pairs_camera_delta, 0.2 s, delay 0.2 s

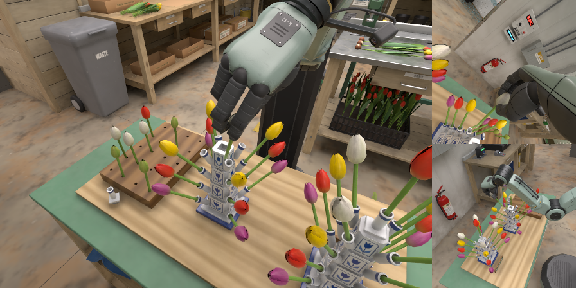R 35 -35 374, -32 61 73, -62 45 -65, 21, tips 20 36 148, 31 77 149, 8 76 150, -13 51 72. Camera 1431, -2 -76 -66

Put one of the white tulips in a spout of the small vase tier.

position x=+17 y=+9 z=-1 rotation rx=+1.3 ry=+1.6 rz=+1.2 grip=-15 thumb thumb_x=+0 thumb_y=+4 thumb_z=+0 index index_x=+0 index_y=-1 index_z=+0 middle middle_x=+0 middle_y=-3 middle_z=-1 ring ring_x=+0 ring_y=+0 ring_z=+0
